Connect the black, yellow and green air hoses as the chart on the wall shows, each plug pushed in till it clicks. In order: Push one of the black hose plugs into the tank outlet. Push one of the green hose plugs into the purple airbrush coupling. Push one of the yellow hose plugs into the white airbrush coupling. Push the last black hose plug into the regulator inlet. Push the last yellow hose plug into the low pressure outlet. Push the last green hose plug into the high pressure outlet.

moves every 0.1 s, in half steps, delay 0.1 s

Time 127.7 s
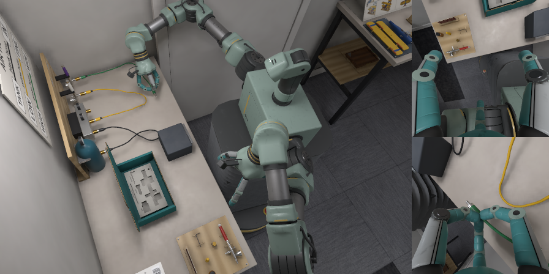C561 R458773457527584453458555572002t500491629i509502632m491502633e502710520 L541707330484599495434493574142t500582647i571459647m429459647e563676270

R502496498500502500500t500505498i485494489m515495489
R497488495500506500500m516494488
R489478492500512500500t500506497i484493487m517494487
R478466487500522500500i483493487
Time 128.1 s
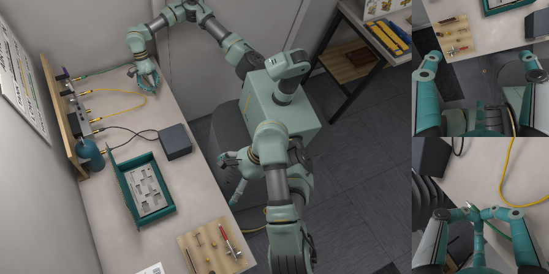C561 R458773457526584452459555573002t500492629i509502633m491502633e502710520 L541707330484599495434493574142t500582647i571459647m429459647e563676270

R471458480498534500500
R467456475498542500500
R465458473498546500500m517493486
R468462471498546500500
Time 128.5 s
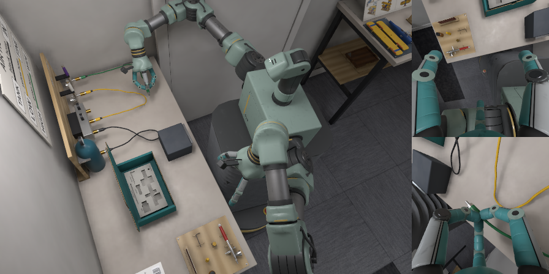C561 R453767454518583448472555579001t500492629i509502633m491502633e502709521 L541707330484599495434493574142t500582647i571459647m429459647e563676270

R468466469498548500500
R470472470498548500500
R470474470498548500500
R472478468498548500500
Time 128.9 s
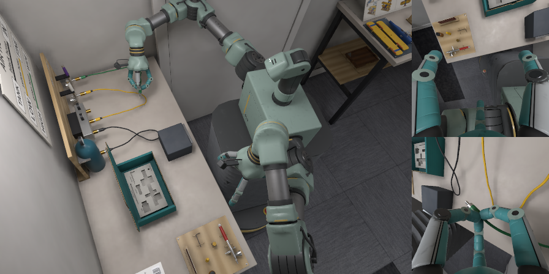C561 R446761448502583444498556583001t500492629i509502633m491502634e503708521 L541707330484599495434493574142t500582647i571459647m429459647e563676270

R472482468498548502500
R472486466498548502500e495486493
R472488466498548502500
R475490464498548502500
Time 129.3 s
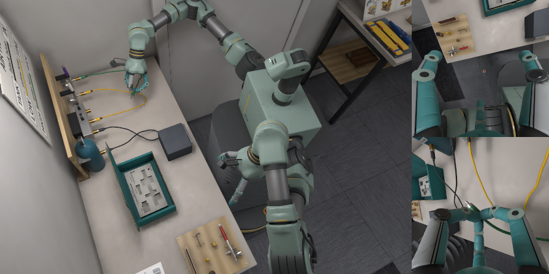C561 R440759443486582445521557580001t500492629i509502633m491502634e503707521 L541707330484599495434493574142t500582647i571459647m429459647e563676270

R475492462498548502500
R475494462498548502500
R475496462498548500500
R475498460498548500500
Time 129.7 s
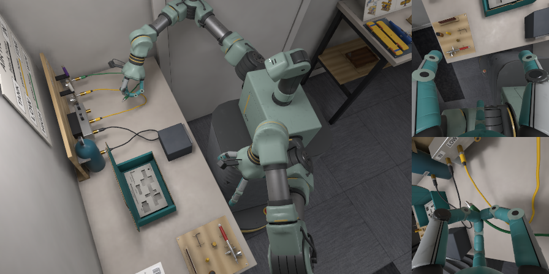C561 R435758437470582451542558570001t500492629i509502634m491502634e501704518 L541707330484599495434493574142t500582647i571459647m429459647e563676270

R474498458498548502500
R472498456498548502500
R470500455498548502500
R464502453498548502500
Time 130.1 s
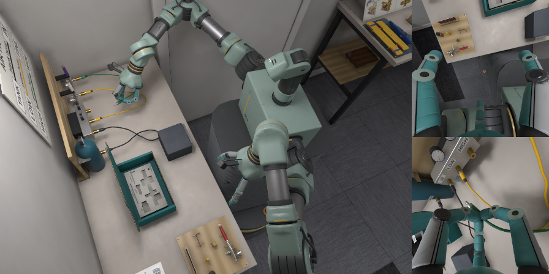C561 R429758430457581460559558556001t500492629i509502634m491502634e495701512 L541707330484599495434493574142t500582647i571459647m429459647e563676270

R454508455498546502500e448482426
R437526475500536502500
R425546500500522502500
R424556526
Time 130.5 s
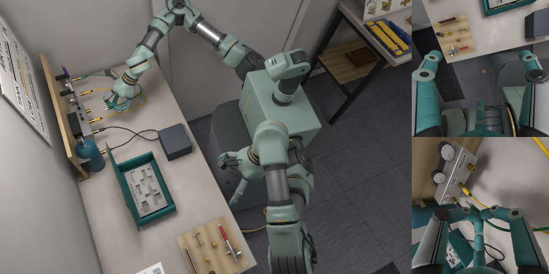C561 R420761424448581471571559539001t500492629i509502634m491502634e487698501 L541707330484599495434493574142t500582647i571459647m429459647e564676270

R432550539500504500500
R449534535
R464518523
R481506509500500502500
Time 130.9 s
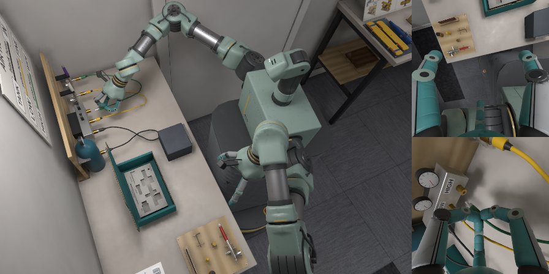C561 R409770430448581473572559537001t500492629i509502634m491502634e484704498 L541707330484599495434493574142t500582647i571459647m429459647e564676270

R494500503
hold
hold
R498496500500502498500
R494496497503504494500
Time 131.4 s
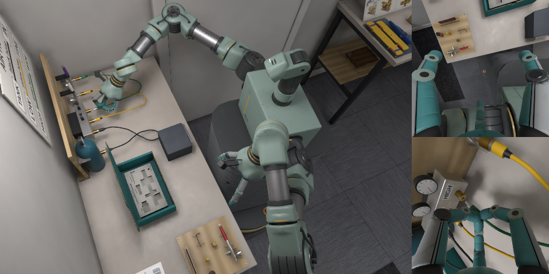C561 R407771430447581473571559537001t500492629i509502634m491502634e483705498 L541707330484599495434493574142t500582647i571459647m429459647e564676270

R491496495
R491496495
R492496497
R495496495
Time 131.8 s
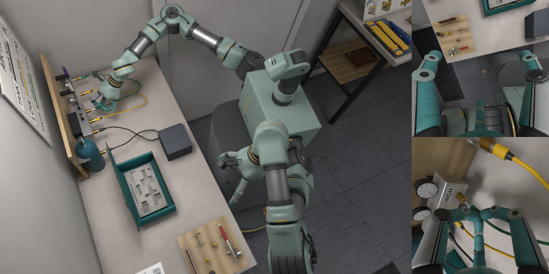C561 R405771430449582475574557537001t500492629i509502634m491502634e482705495 L541707330484599495433493574142t500582647i571459647m429459647e564676270

R493496495
R491494493
R487494492
R485492490
